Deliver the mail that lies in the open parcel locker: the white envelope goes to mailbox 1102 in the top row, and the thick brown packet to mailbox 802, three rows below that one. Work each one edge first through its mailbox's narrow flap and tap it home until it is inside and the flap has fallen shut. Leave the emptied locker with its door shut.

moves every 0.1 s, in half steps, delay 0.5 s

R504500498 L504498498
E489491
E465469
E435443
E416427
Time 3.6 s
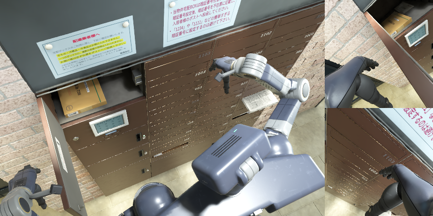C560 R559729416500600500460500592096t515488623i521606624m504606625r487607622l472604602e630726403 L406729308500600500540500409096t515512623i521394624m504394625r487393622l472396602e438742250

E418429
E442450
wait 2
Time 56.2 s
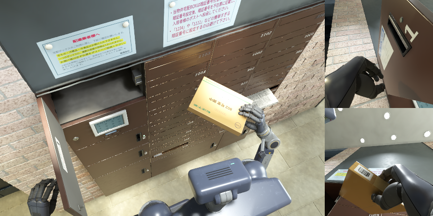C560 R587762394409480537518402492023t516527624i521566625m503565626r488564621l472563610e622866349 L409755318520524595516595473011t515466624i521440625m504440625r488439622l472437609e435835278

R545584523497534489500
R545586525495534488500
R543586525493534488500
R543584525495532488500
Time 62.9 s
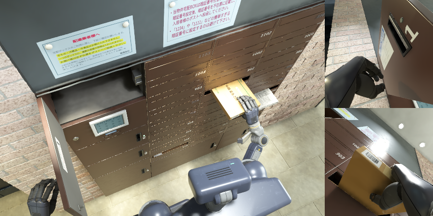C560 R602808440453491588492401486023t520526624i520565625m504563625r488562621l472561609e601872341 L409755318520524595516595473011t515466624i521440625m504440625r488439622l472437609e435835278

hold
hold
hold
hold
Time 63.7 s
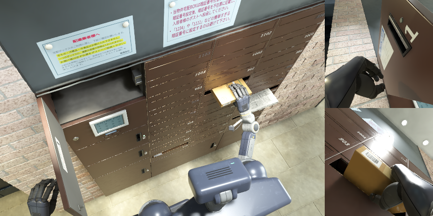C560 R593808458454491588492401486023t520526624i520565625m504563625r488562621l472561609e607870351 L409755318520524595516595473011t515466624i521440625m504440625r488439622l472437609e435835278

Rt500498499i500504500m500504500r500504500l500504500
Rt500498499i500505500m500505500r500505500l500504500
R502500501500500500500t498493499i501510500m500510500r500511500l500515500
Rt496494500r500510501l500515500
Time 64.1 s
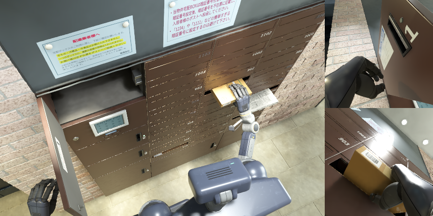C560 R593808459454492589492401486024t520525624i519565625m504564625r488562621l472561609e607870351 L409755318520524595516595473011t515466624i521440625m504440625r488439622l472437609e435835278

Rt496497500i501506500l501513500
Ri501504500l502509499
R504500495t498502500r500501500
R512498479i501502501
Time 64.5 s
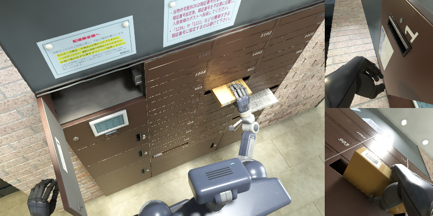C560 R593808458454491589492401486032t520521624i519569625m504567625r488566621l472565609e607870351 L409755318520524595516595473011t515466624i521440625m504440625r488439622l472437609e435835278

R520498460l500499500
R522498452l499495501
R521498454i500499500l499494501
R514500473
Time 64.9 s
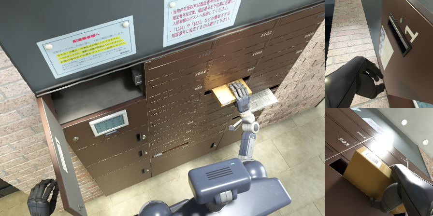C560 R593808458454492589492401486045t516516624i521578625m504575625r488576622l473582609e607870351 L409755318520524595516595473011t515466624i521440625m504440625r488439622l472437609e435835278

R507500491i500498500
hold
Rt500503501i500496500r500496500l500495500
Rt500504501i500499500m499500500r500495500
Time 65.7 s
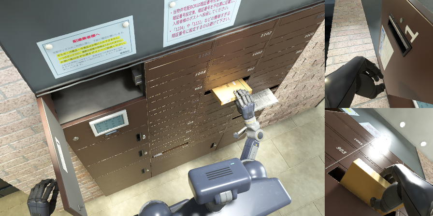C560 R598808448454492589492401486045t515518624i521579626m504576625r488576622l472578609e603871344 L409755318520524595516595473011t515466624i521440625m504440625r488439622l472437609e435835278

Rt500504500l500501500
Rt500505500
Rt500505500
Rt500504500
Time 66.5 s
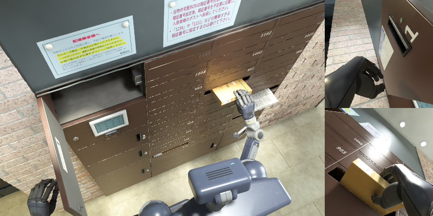C560 R598808448454491589492401486034t515528625i521578626m504576625r488573622l472573609e603871344 L409755318520524595516595473011t515466624i521440625m504440625r488439622l472437609e435835278

Rt503529487i499482497m500491498r500496499l501498500
Rt505538480i500478495m500489497r500494499l501497500
R502500501t504536481r500494499
R493500517i499478494l500497500
R485500537t504535482m500490497r501494499
R480500546
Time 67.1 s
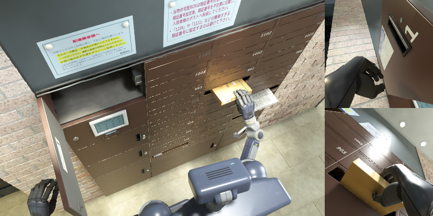C560 R598808448454492589492401486028t515533624i521577625m504576625r488573622l472574609e603871344 L409755318520524595516595473011t515466624i521440625m504440625r488439622l472437609e435835278

R482498543
R491496523
R499496504
hold
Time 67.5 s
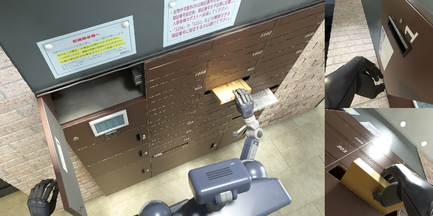C560 R596808451454492589492401487024t516535623i521575625m504574625r487572622l472573609e604871345 L409755318520524595516595473011t515466624i521440625m504440625r488439622l472437609e435835278

hold
R502496499t502528488i500484497m500493498r500495499l501499500 L502500499
R502494499t500510497i500494499m500498499r500498500l500499500
Rt500499500i500501500m500501500r500501500l500501500
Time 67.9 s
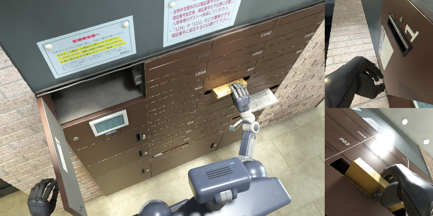C560 R593808459454492588491401487024t516535623i520575625m504573625r488572622l472572609e607870351 L409755318520524595516595472011t515466624i521440625m504440625r488439622l472437609e435835278

R503492497t500498500i500502500m500502500r500502500l500502500
R503490497t500498500i500504500m500504500r500504500l500504500
R503490497t500500499i500504500m500504500r500505500l500504500
R501490496t499487499i500510500m500508500r500508500l500508500
R504490493t499485499i500506500m500505500r500505500l501505500 L502498499
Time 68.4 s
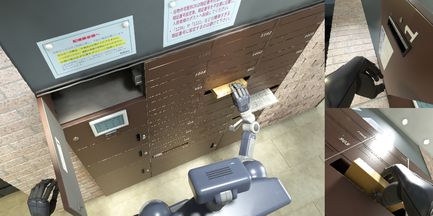C560 R593808458454492588491401487025t516534624i520575625m504573625r487572622l472573609e607870351 L409755318520524595516595473011t515466624i521440625m504440625r488439622l472437609e435835278

R511486476498502499500t499485499i500501500m500501500r500502500
R520486458494504498500t499493500i501496500m500498500
R526484447492504500500t500500501i501494500
R524486446490506499500t500503501
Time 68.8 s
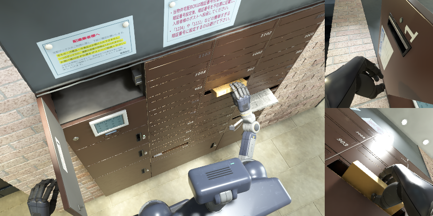C560 R594806458454492589492401487036t516527625i520579625m504577625r487576622l472577609e607869351 L409755318520524595516595473011t515466624i521440625m504440625r488439622l472437609e435835278

R514496460484508498500i500498500
R505504476478512498500t500502500
R501508488472516496500
R498512491470516497500
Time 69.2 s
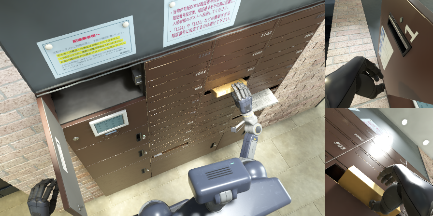C560 R596804453456494589491401489056t515511624i521583625m504581625r487580622l473582609e607870348 L409755318520524595516595473011t515466624i521440625m504440625r488439622l472437609e435835278

R498514491471518498500
R500514492471518498500
R497514497473516501500
R494516507477516502500
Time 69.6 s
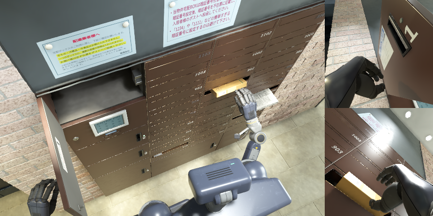C560 R599803445462506592489401502051t515514625i521579625m504580625r487580622l473582609e602871341 L409755318520524595516595473011t515466624i521440625m504440625r488439622l472437609e435835278

R489518524487510501500
R487520538496504501500
R486522542
R484522541e519498514
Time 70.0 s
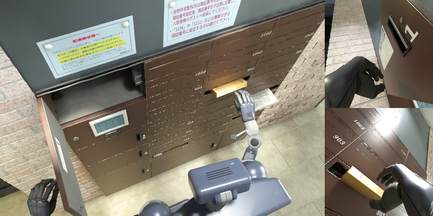C560 R598807443475527593489404525050t515514624i521579625m504580625r487580622l473582609e599872338 L409755318520524595516595473011t515466624i521440625m504440625r488439622l472437609e435835278

R484522541
R487520540
R485516537
R487510530
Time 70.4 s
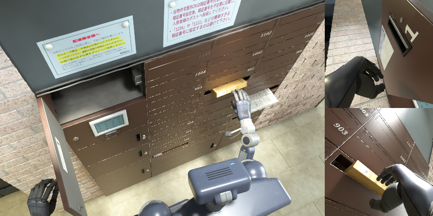C560 R596811448481537591492407536050t515514624i521579625m504580625r487580622l473582609e601872340 L409755318520524595516595473011t515466624i521440625m504440625r488439622l472437609e435835278

R502500494
R517492457
R524490432
R523492426
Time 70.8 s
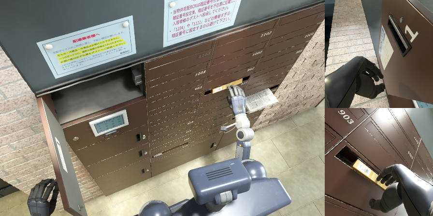C560 R592816457481537591493407537050t515514624i521579625m504580625r487580622l473582609e604871343 L409755318520524595516595473011t515466624i521440625m504440625r488439622l472437609e435835278

R514496452
R506498485
hold
hold
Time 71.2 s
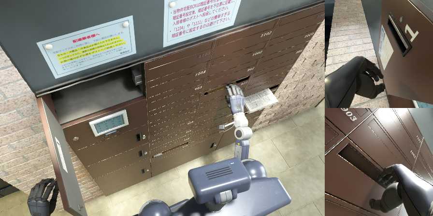C560 R591816457481537591493407537050t515514624i521579625m504580625r487580622l473582609e603871342 L409755318520524595516595472011t515466624i521440625m504440625r488439622l472437609e435835278

R502500499
hold
R503500497
hold
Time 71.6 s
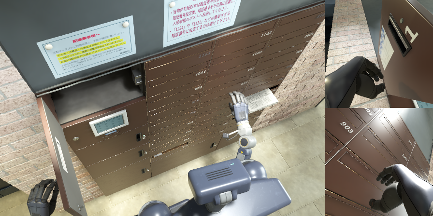C560 R594815446482537591492407536050t515514624i521579625m504580625r487580622l473582609e596872335 L408755317520524595516595473011t515466624i521440625m504440625r488439622l472437609e435835278

R502502499
hold
hold
hold
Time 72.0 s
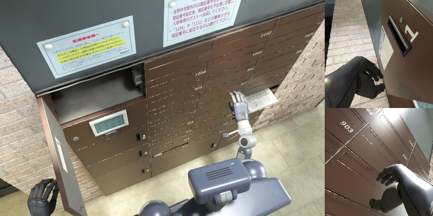C560 R594815446481537591492407537050t515514624i521579625m504580625r487580622l473582609e596872335 L409755318520524595516595473011t515466624i521440625m504440625r488439622l472437609e435835278

L541500522
L579504545
L590504555
L592500556e521532514
L589498561i500499500e519528514
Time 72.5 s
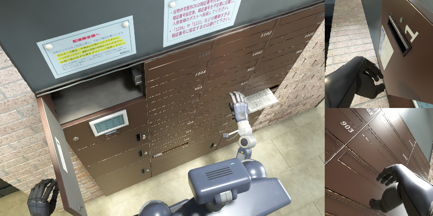C560 R594815446481537591492407537050t515514624i521579625m504580625r487580622l473582609e596872335 L409755318520524595516595473011t515466624i521440625m504440625r488439622l472437609e435835278

L582500563501500502500e513522518
L574500569e510518524
L566498575
L558498581
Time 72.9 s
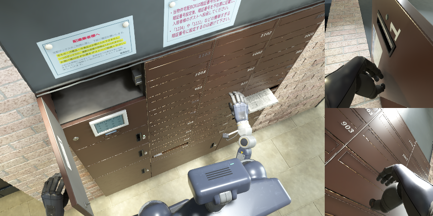C560 R594815446481537591492407537050t515514624i521579625m504580625r487580622l473582609e596872335 L421756326520524595516595473011t515466624i521441625m504440625r488439622l472437609e439841281

L550500585
L541500591
L532498592502498501500
L524498590
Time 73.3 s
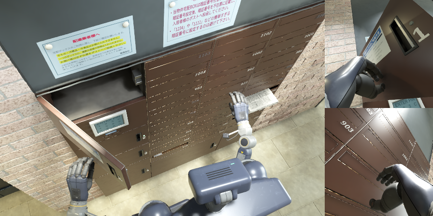C560 R594815446481537591492407537050t515514624i521579625m504580625r487580622l473582609e596872335 L439756341519524595515595473012t515466624i521440625m504440625r487439622l472437609e442846285

L516498584
L506500574e498492537
L500500565e499492531
L497500553502498501500e501494527
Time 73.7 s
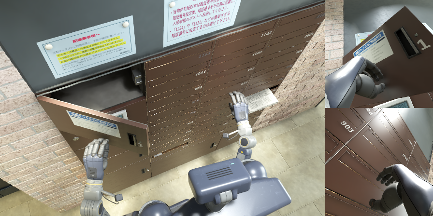C560 R594815446481537591492407537050t515514624i521579625m504580625r487580622l473582609e596872335 L450756360519524595515595473012t515466624i521440625m504440625r487439622l472437609e441846293

L495500546
L492498541
L496498530t500505500i500496500m500495500r500495500l500496500
L513500483t500513500i500487500m500487500r500487500l500487500
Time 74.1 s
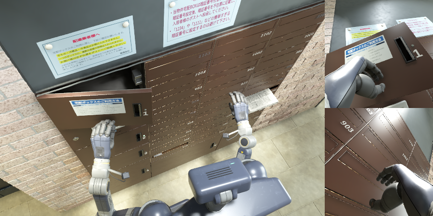C560 R594816446481537591492407537050t515514624i521579625m504580625r487580622l473582609e596872335 L453756379519524595515595473012t515466624i521440625m504440625r488439622l472437609e440844303

L529498434t500514500i500487500m500487500r500490499l500487500
L536498410r500491500
L537498415r500496500
L523500450
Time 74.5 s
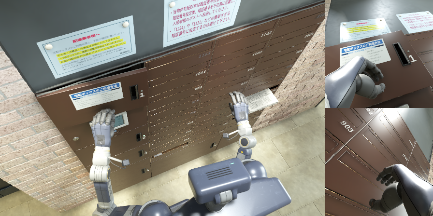C560 R594815446481537591492407537050t515514624i521579625m504580625r487580622l473582609e596872335 L452756391518523596515595474012t515466624i521440625m504440625r488439622l472437609e440843309

L508500486
L502500501
hold
hold
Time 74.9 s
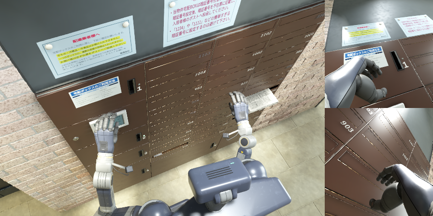C560 R594815446481537591492407537050t515514624i521579625m504580625r487580622l473582609e596872335 L457756381518523596515596475038t515480624i521427625m504427625r487428621l472424609e441845305

hold
L503498497
L503496497
hold
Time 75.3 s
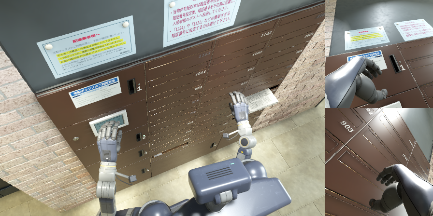C560 R594816446481537591492407537050t515514624i521579625m504580625r487580622l473582609e596872335 L459756375518523596515595474040t514481624i521426625m504426625r487425622l472423609e441845303

hold
hold
hold
hold
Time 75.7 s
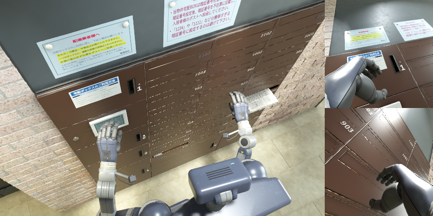C560 R594815446481537591492407537050t515514624i521579625m504580625r487580622l473582609e596872335 L460756375518523596515595474040t514481624i521426625m504426625r487425622l472423609e441845303

hold
hold
hold
hold
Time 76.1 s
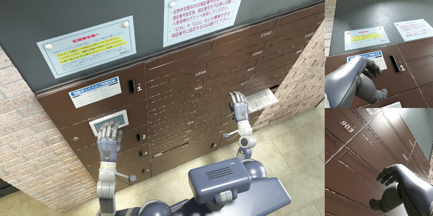C560 R594815446481537591492407537050t515514624i521579625m504580625r487580622l473582609e596872335 L460756374518523596515595474040t514481624i521426625m504426625r487425622l472423609e441845303

hold
hold
hold
hold
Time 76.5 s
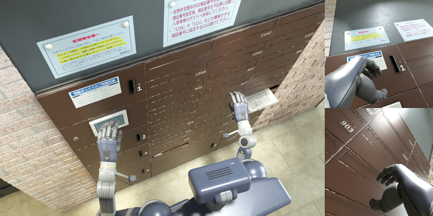C560 R594815446481537591492407537050t515514624i521579625m504580625r487580622l473582609e596872335 L460756374518523596515595474040t514481624i521426625m504426625r487425622l472423609e441845303

done
